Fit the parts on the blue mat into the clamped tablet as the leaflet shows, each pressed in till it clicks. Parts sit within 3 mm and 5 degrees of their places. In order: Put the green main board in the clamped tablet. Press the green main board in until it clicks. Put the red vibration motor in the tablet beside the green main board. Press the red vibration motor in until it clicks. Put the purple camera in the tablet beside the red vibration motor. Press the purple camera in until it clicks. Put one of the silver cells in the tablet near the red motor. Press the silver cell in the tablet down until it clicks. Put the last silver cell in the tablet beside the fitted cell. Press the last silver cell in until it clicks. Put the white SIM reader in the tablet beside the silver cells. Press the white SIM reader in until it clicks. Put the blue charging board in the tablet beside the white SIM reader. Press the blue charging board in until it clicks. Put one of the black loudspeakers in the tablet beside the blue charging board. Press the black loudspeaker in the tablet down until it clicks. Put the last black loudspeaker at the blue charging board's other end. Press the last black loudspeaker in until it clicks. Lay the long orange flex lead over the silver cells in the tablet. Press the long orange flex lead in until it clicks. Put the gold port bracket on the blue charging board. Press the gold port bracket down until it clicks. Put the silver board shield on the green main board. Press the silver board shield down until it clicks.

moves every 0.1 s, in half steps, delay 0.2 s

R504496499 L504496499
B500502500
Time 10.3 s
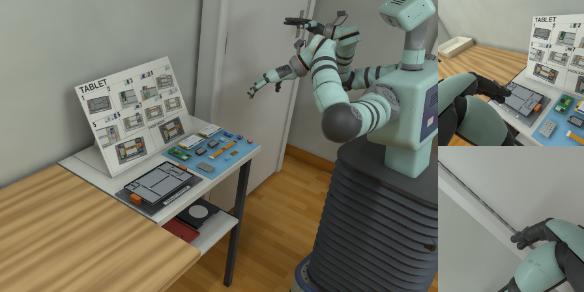C531 R575598640404495472472507596080t513490603i518589604m503590605e646657668 L545627551476589539587501549081t513510603i518411604m503411605e582609474

B499507501
B498515502
L499498496 B496523503
B495530504
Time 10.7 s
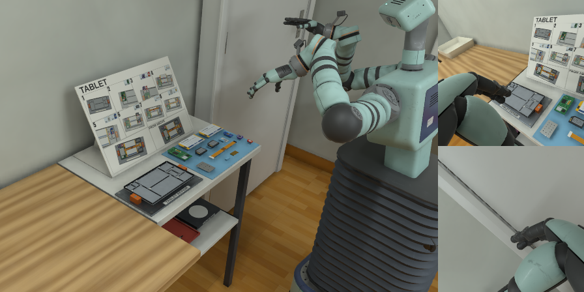C531 R575597639404495472471507596080t513490603i518589604m503590605e645657667 L545626549476589539587502549081t513510603i518411604m503411605e581609472

B495536504
R499498496 B494542505
B493548506
B492553507
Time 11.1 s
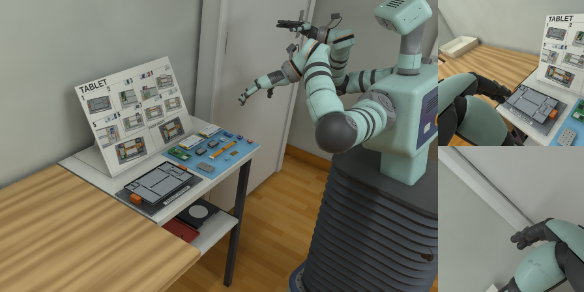C531 R565597625405495471470507595080t513490603i518589604m503590605e636657656 L537626535476589539586501550081t513510603i518411604m503411605e575609461

B491557507
B490561508
B490565508
B490567509
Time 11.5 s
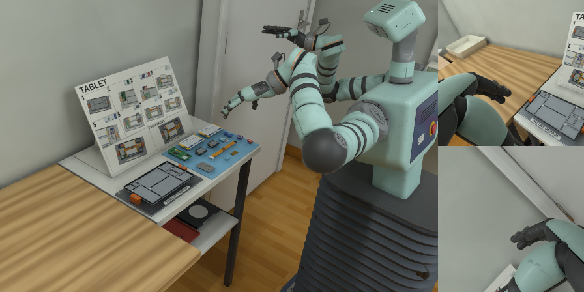C531 R550598602405495469468507595080t513490603i518589604m503590605e622657636 L524627512475589538585501552081t513510603i518411604m503411605e564609439

B489569509
B489569509
B490569508
B490568508
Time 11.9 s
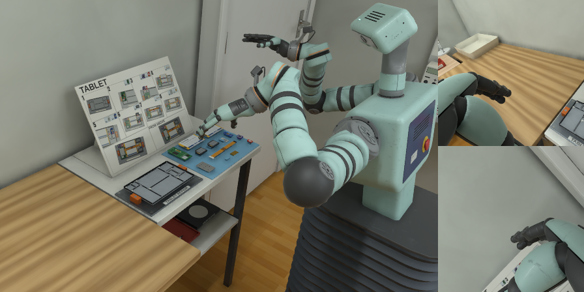C531 R532598573406495466466507594080t513490603i518589604m503590605e603657609 L508627482474589538584501554081t513510603i518411604m503411605e551609411

B489567509
B490564509
B491561508
B491557507
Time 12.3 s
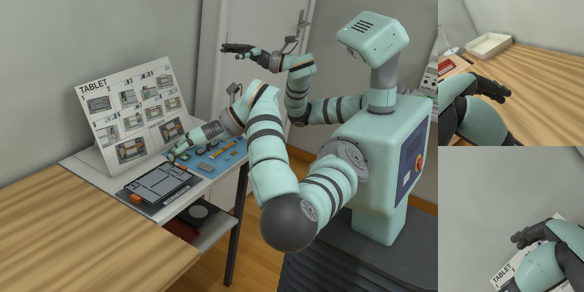C531 R513598540407496463463507593080t513490603i518589604m503590605e581657575 L492627449473589537582501557081t513510603i518411604m503411605e535609376

B492552506
B493547506
B494541505
B494535504
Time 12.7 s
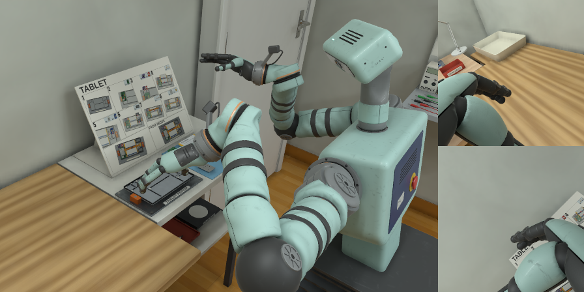C531 R502598519408496462461507592080t513490603i518589604m503590605e571657558 L482627428472589537581501558081t513510603i518411604m503411605e527609358

B495528504
B497521503
B499514502
B499507501
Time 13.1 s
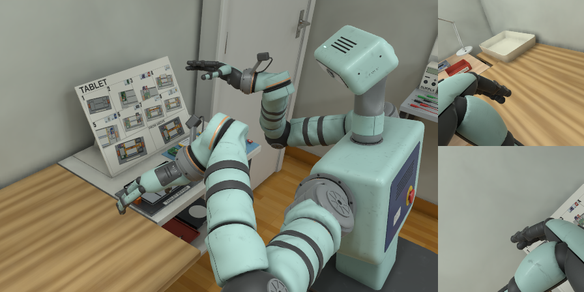C531 R494598505408496460460507591080t513490603i518589604m503590605e562657543 L476627413472589536580501560081t513510603i518411604m503411605e521609343

hold
hold
hold
hold
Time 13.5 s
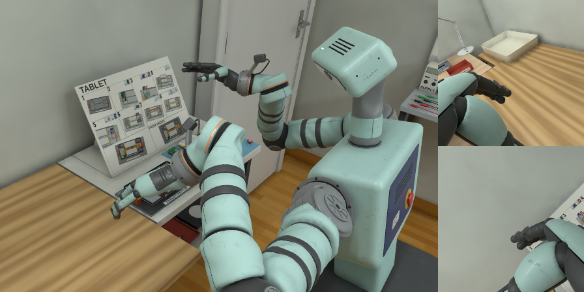C531 R493598503408495460460507591080t513490603i518589604m503590605e560657540 L475627411472589536580501560081t513510603i518411604m503411605e520609339

hold
hold
hold
hold
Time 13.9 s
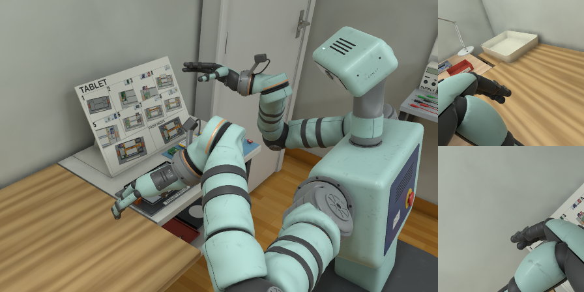C531 R493598502408495460460507591080t513490603i518589604m503590605e559657539 L475627410472589536580501560081t513510603i518411604m503411605e520609339

Lt501500500i500499500
Lt520487502i501492497m500496499
Lt544462495i502484491m500486497
Lt549438479i504471480m500470489
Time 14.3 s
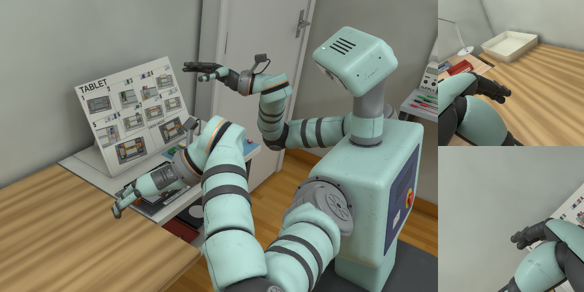C531 R493598503408495460460507591080t513490603i518589604m503590605e560657540 L475627411472589536580501560081t514510603i518411604m503410605e520609339

Lt525425463i504474479m500471487
Lt494435463i503484485m500480487
Lm500491492
Lt488484489i500498497m500495495
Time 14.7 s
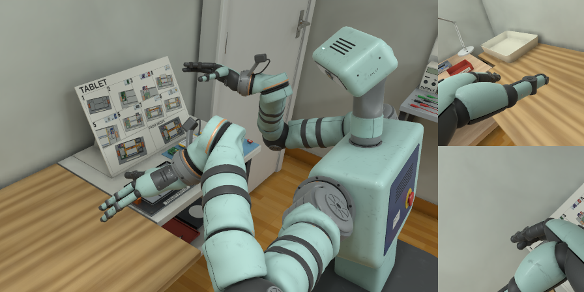C531 R493598503408495460460507591080t513490603i518589604m503590605e560657540 L475627411472589536580501560047t566442580i522384587m503380594e520609339

Lt494500502i496510509m500507506
Lt495514509i492537521m500543517
Lt487526511i492563520m501578500
Lt477535504i496562509m502576467
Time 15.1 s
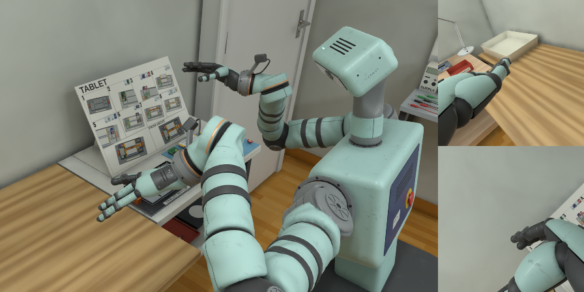C531 R493598503408495460460507591080t513490603i518589604m503590605e560657540 L475627411472589536580501560021t550417566i520388591m503379593e520609339

Lt474534495i500538500
Lt483522495
Lt490511496i500505499
Lt497504498m500501495
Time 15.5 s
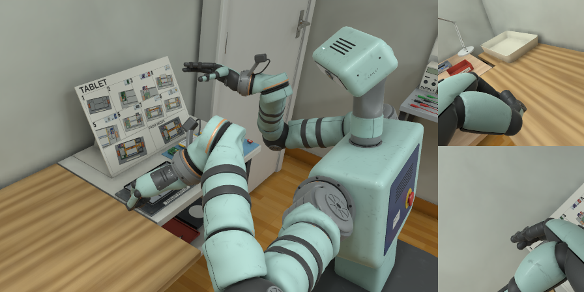C531 R493598503408495460460507591080t513490603i518589604m503590605e560657540 L475627411472589536580501560000t526454571i514453606m505462569e520609339

Lt498502499i500501500m500500496
Ri499500500m500492500 Li500502499
Ri497500500m500471494 Lt498502499i500503499
Ri496500500m501453476 Li501503499
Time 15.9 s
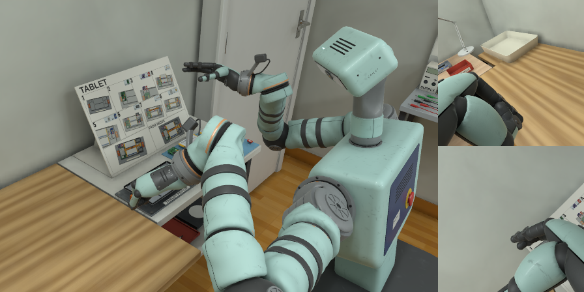C531 R493598503408495460460507591080t513490603i518589604m503589605e560657540 L475627411472589536580501560000t520461568i514456606m505463563e520609339

Ri496500500m502458464 Li500503499
Rm502477467 Li500502500
hold
Rm500498493
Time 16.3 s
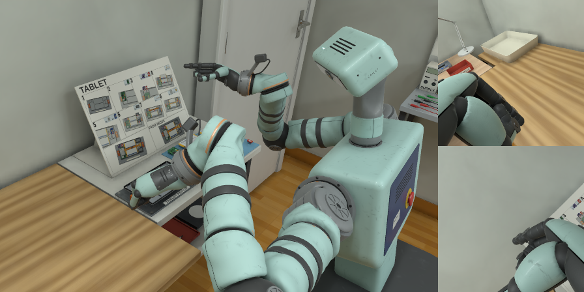C531 R493598503408495460460507591062t513490603i514589604m505540577e560657540 L475627411472589536580501560000t518462567i514460605m505463562e520609339

Rm500499495
hold
L499496502502500501500
L494496504506500500500
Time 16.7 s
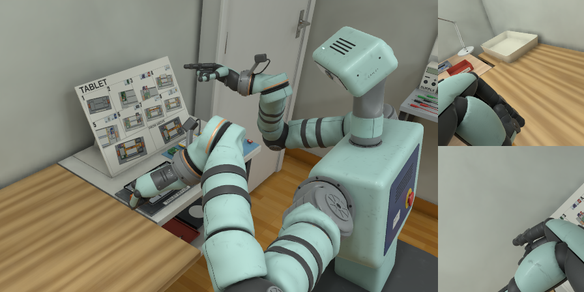C531 R493598503408495460460507591060t513489603i513588604m505536564e560657540 L475627411472589536580501560000t518463567i515461604m505463562e520609339

L486496510512500502500
L478494516518502502500
L469494519522502503500e489522501
L459492522526504504500e487528502
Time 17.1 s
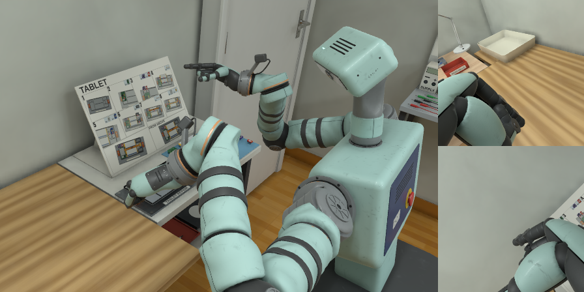C531 R493598503408495460460507591060t513489603i513588604m505536562e560657540 L472627412471586542580497560000t518463567i515461604m505463562e520610339

L449488528531506508500e487530502
L440484531534506513500e484530505
L432480535534510517500e479536508
L425476537535512522500e475538511
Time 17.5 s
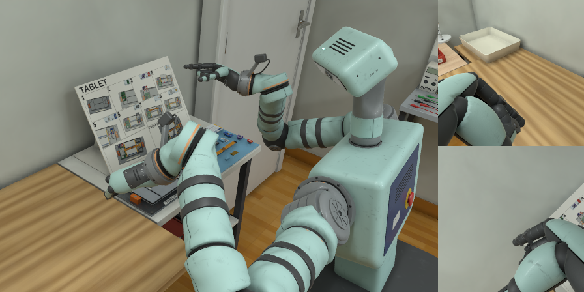C531 R493598503408495460460507591060t513489603i513588604m505536562e559657539 L461625418470574560583488555000t518463567i515461604m505463562e517615339

L418472539535514528500e472540514
L417472541531518533500e466544521
Re499500502 L418472545525522540500e464542526
Re501502503 L424474553521524547500e460540531
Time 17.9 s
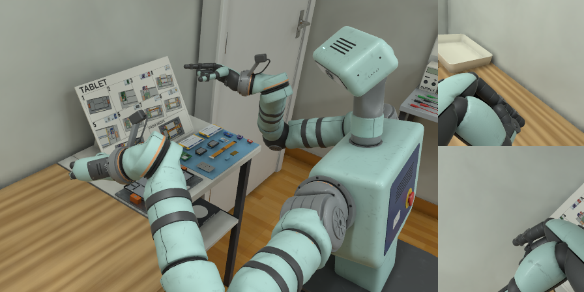C531 R493598503408495460460507591060t513489603i513588604m505536562e560657540 L443619427467551579590491544000t518463567i515461604m505463562e512623342

L436476561515528551500e456534538
L450482570507532555500e452532545
L465488581499534561500e450528549
L485498592492538565500e451522554
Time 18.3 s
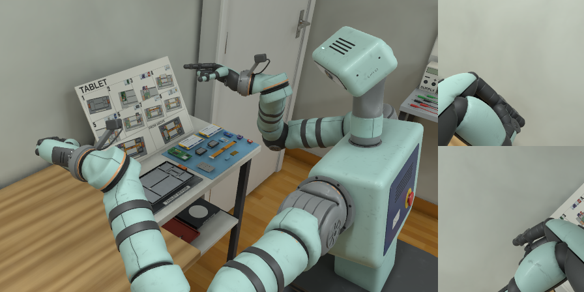C531 R493598503408495460460507591060t513489603i513588604m505536562e560657539 L426614440471529591595519525000t518463567i515461604m505463562e503630348

L506508599485544565500e452512556
L526522601481548565500e453504560
L541536600475550565500e455494561
L552548593469552564500
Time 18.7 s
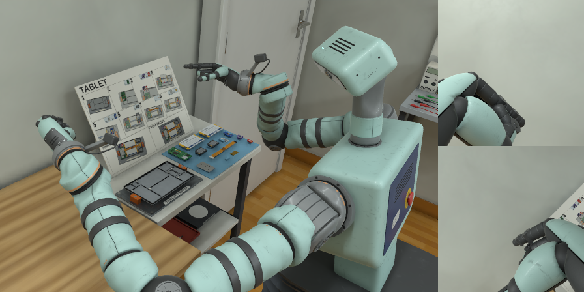C531 R493598503408495460460507591060t513489603i513588604m505536562e559657539 L424615461487526596578562494000t518463567i515461604m505463562e493634359

L559560578466556560500
L561568558461556555500
L555572537459554550500e472462554
L549572518459552543500e475458553
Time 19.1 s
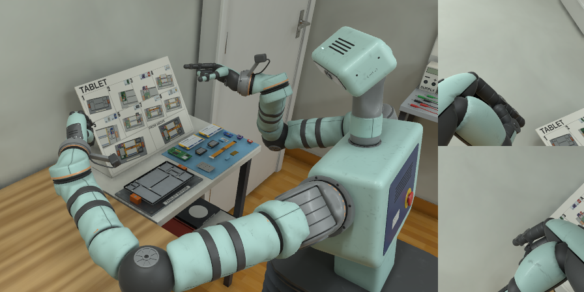C531 R493598503408495460460507591060t513489603i513588604m505536562e559657539 L435628480508547588532582453000t518463567i515461604m505463562e484632372

L540566500459550537500e480460548
L528556484459544531500e484464543
L517544474460538525500e490464537
L510536468464532520500e491468535
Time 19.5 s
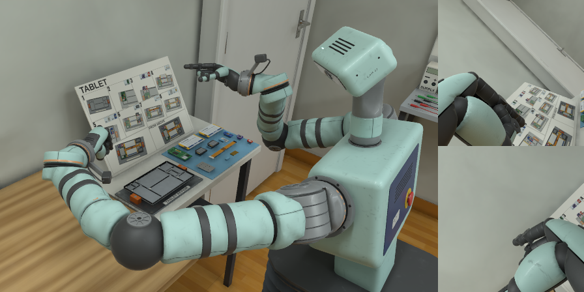C531 R493598503408495460460507591060t513489603i513588604m505536562e559657539 L445645482518575564484566426000t518463567i515461604m505463562e479623382

L507526466468526515500e495470530
L504516470473520512500e496476524
L502508475478514510500e495484522
L502504482486510506500e497490516
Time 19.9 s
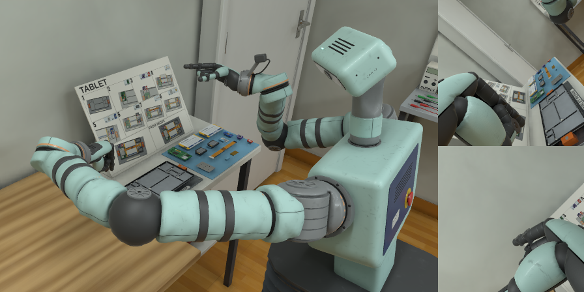C531 R493598503408495460460507591060t513489603i513588604m505536562e559657539 L446654474518591538459542419000t518463567i515461604m505463562e478616388

L502500488492506504500
hold
L503496499498500499500
L504496501
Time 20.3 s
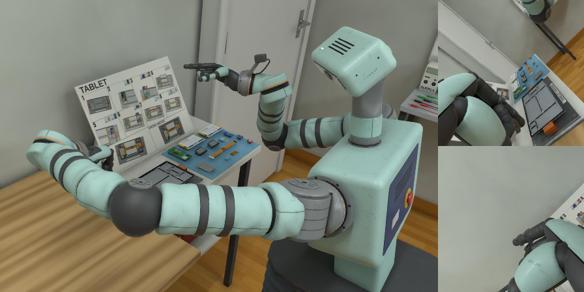C531 R493598503408495460460507591060t513489603i513588604m505536562e559657539 L446656470516595528452533419000t518463567i515461604m505463562e477613390

hold
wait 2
L504494499
L506492500
hold
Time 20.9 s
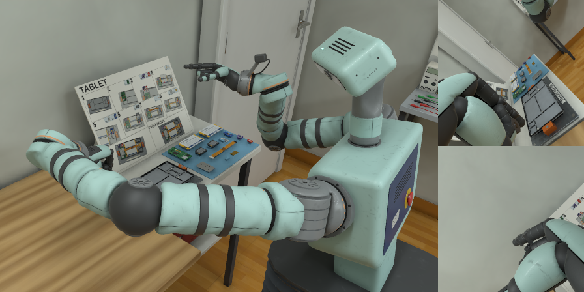C531 R493598503408495460460507591060t513489603i513588604m505536562e559657539 L446656470517595528452532418000t518463567i515461604m505463562e477613390

hold
hold
R502500501503500499500
R496508505511500493500
R489520513524498485500
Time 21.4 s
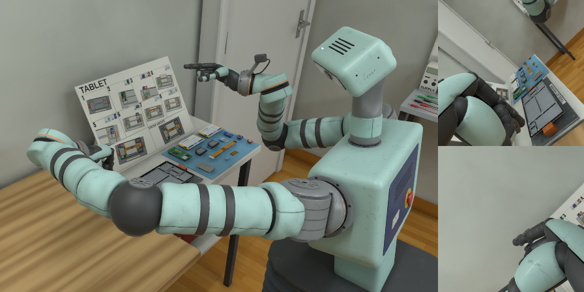C531 R493598503408495460460507591060t513489603i513588604m505536562e559657539 L446655470517595528452532418000t518463567i515461604m505463562e477612390

R482536522537496476500e517496526
R479550533549494465500e520496530
R478564543560492458500e525490540
R480574555568486453500e531486548
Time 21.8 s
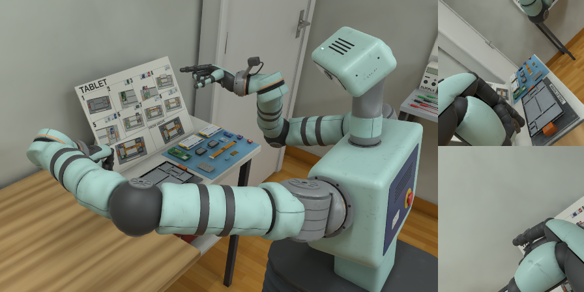C531 R490603505409513460459495591060t513489603i513588604m505536562e561656543 L446655470517595528452532418000t518463567i515461604m505463562e477612390

R488580570572480446500e536484552
R501582582573474442500e540480553
R513580590572466441500e546478553
R524574596567460444500e549476551
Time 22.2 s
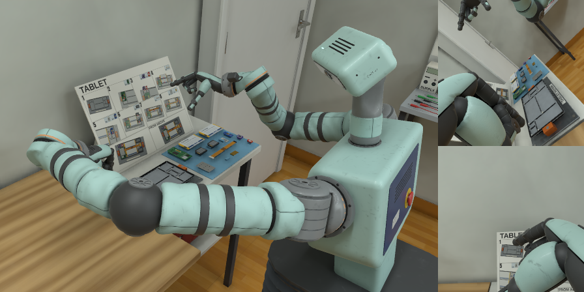C531 R485622518427561470443469576060t513489603i513588604m505536562e568654553 L446655470517595528452532418000t518463567i515461604m505463562e477612390

R533564599560456446500e550476548
R542554598551454451500
R546540593545454458500
R546528584537456464500
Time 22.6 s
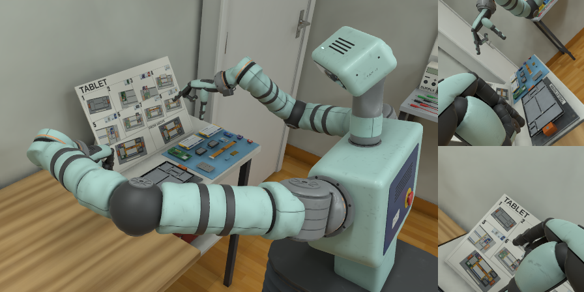C531 R491640539466594496412470538060t513489603i513588604m505536562e578649564 L446655470517595528452532418000t518463567i515461604m505463562e477612390

R544518573528460471500e536476524
R537512560522464478500e533478521
R531506546516470484500e525484514
R523500533511480491500e516490509
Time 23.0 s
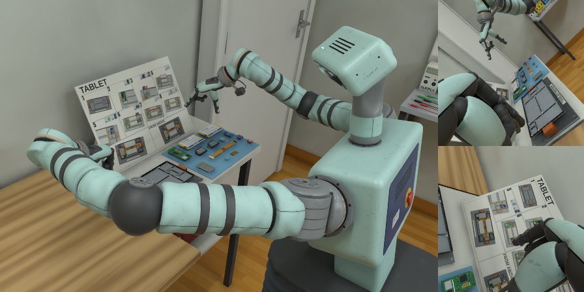C531 R501648559491598516400491500060t513489603i513588604m505536562e589643572 L446655470517595528452532418000t518463567i515461604m505463562e477612390

R513498519506490496500
hold
hold
R503496499
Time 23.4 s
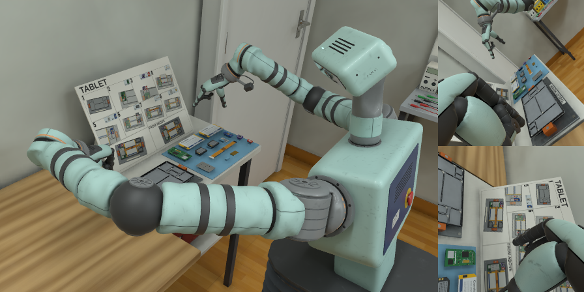C531 R506650567496597524401500483060t513489603i513588604m505536562e593641574 L446655470517595528452532418000t518463567i515461604m505463562e477612390

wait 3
R504496499
R505494497
hold
hold
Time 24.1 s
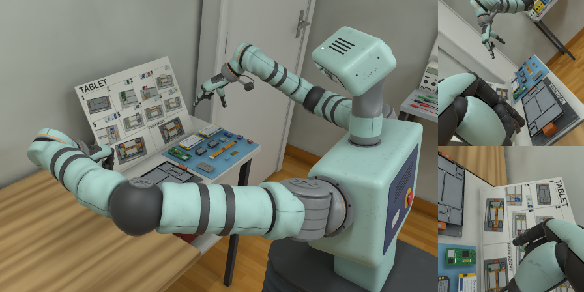C531 R506649567496597524401500483060t513489603i513588604m505536562e594640574 L446655470517595528452532418000t518463567i515461604m505463562e477612390

hold
R502504501 L504502499
R501518503501498498500e503500509 L502518501e493530502
R501534503e504506520 L501534503e487556500
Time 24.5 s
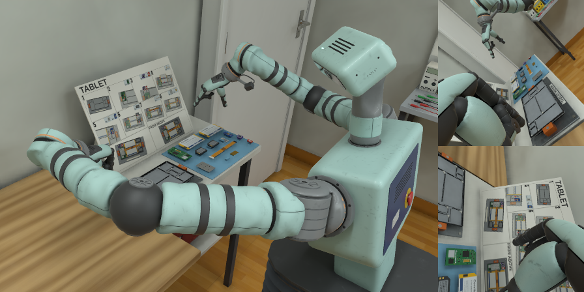C531 R506649567496597524401500483060t513489603i513588604m505536562e594640575 L446655470517595528452532418000t518463567i515461604m505463562e477612390

R499548502e503524522 L499548502499500497500e486570498
R497554501e502530520 L499554502e486570498
R503546499498500499500e500530519 L502544501e489560494
R505538497e498532518 L505538497e489558494
